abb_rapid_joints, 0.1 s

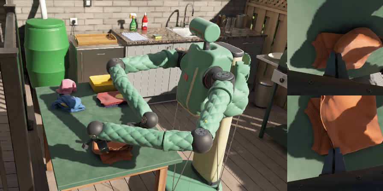R joints 92 -4 -103 93 -107 99 94, 667 255 876, 34 -33 -88, 0 -94 35, 2. L joints 78 46 -83 85 -70 91 -145, 818 256 875, -34 -33 -88, 0 -93 36, 3. Torso joints 624. Base. Camera 1232 1521 1856, -40 -81 -44, -91 41 7
T_ROB_R: MoveAbsJ [91.9,-4.1,-103.3,93.2,-107.0,98.7,94.2], vmax, fine, tool0;
T_ROB_R: g_MoveTo 2.4;
T_ROB_L: MoveAbsJ [78.2,45.7,-83.1,84.9,-70.2,91.0,-145.3], vmax, fine, tool0;
T_ROB_L: g_MoveTo 2.6;
Set_torso [623.9];
Set_base [0.0,0.0,0.0];

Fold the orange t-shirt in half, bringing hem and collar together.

T_ROB_R: MoveAbsJ [93.5,-0.7,-101.0,97.1,-106.1,98.4,94.5], vmax, fine, tool0;
T_ROB_R: g_MoveTo 0.2;
T_ROB_L: MoveAbsJ [80.6,44.4,-83.0,86.2,-70.9,93.1,-141.4], vmax, fine, tool0;
T_ROB_L: g_MoveTo 1.2;
